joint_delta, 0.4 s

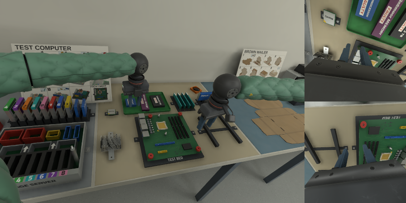R joints 89 50 -89 133 -91 90 72, 554 -141 920, 0 1 -100, -19 98 1, 46. L joints 97 42 -101 108 93 -82 -108, 741 139 904, 0 0 -100, 11 -99 0, 30. Torso joints 584. Base. Camera 208 247 1380, 72 -27 -64, -23 -96 14

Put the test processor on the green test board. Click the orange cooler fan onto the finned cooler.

R507521504381505506097540 L486562492457489506363528 B500500500
